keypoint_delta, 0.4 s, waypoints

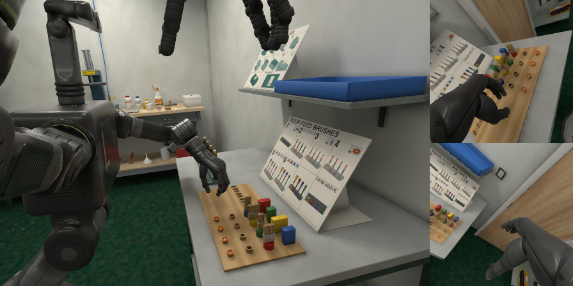R 8 -35 285, 1 100 0, 98 -1 21, 96, tips 15 -12 123, 21 106 124, 4 106 125, -13 107 122, -28 104 102. L -28 375 720, 0 100 -1, -90 0 43, 26, tips 15 -26 125, 24 -67 126, 7 -68 126, -10 -40 66, -21 -39 59. Base. Camera 462, -2 28 96, 100 7 0

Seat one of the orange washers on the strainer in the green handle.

R500500500500500500500500500 L505535439497499505504499499t500500500i500500500m500500500r500500500l500500500 B500500500
